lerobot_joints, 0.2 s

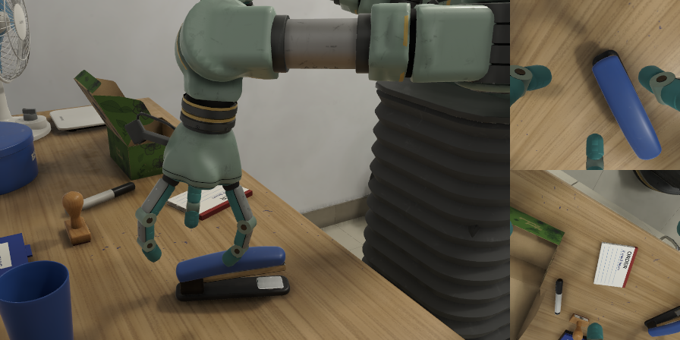R joints 107 53 -82 108 -124 135 98, 440 -282 1034, 0 0 -100, 0 100 0, 142, tips 0 -82 147, 71 41 147, -71 41 147. L joints 94 13 -96 54 -113 94 -98, 669 92 892, 14 -9 -99, -36 -93 4, 84, tips 0 50 146, 43 -25 147, -43 -25 147. Torso joints 286. Camera 852 594 1213, -43 -81 -40, -88 47 0
{"right_j1.pos": 106.7, "right_j2.pos": 53.1, "right_j3.pos": -82.1, "right_j4.pos": 108.4, "right_j5.pos": -123.9, "right_j6.pos": 135.5, "right_j7.pos": 97.8, "right_grip.pos": 100, "right_thumb_x.pos": 0.0, "right_thumb_y.pos": -81.8, "right_thumb_z.pos": 146.7, "right_index_x.pos": 70.7, "right_index_y.pos": 40.8, "right_index_z.pos": 146.7, "right_middle_x.pos": -70.7, "right_middle_y.pos": 40.8, "right_middle_z.pos": 146.7, "left_j1.pos": 94.3, "left_j2.pos": 13.5, "left_j3.pos": -96.3, "left_j4.pos": 54.4, "left_j5.pos": -113.1, "left_j6.pos": 94.1, "left_j7.pos": -98.5, "left_grip.pos": 59, "left_thumb_x.pos": 0.0, "left_thumb_y.pos": 49.7, "left_thumb_z.pos": 146.3, "left_index_x.pos": 43.1, "left_index_y.pos": -24.8, "left_index_z.pos": 146.6, "left_middle_x.pos": -43.2, "left_middle_y.pos": -25.0, "left_middle_z.pos": 146.5, "t1.pos": 285.9}

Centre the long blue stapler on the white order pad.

{"right_j1.pos": 106.8, "right_j2.pos": 53.1, "right_j3.pos": -82.1, "right_j4.pos": 108.5, "right_j5.pos": -123.9, "right_j6.pos": 135.5, "right_j7.pos": 97.9, "right_grip.pos": 100, "right_thumb_x.pos": 0.0, "right_thumb_y.pos": -81.8, "right_thumb_z.pos": 146.7, "right_index_x.pos": 70.7, "right_index_y.pos": 40.8, "right_index_z.pos": 146.8, "right_middle_x.pos": -70.7, "right_middle_y.pos": 40.8, "right_middle_z.pos": 146.8, "left_j1.pos": 95.1, "left_j2.pos": 16.0, "left_j3.pos": -97.6, "left_j4.pos": 61.5, "left_j5.pos": -112.8, "left_j6.pos": 96.8, "left_j7.pos": -96.3, "left_grip.pos": 59, "left_thumb_x.pos": 0.0, "left_thumb_y.pos": 49.8, "left_thumb_z.pos": 146.3, "left_index_x.pos": 42.9, "left_index_y.pos": -24.7, "left_index_z.pos": 146.8, "left_middle_x.pos": -43.2, "left_middle_y.pos": -24.5, "left_middle_z.pos": 146.6, "t1.pos": 285.9}
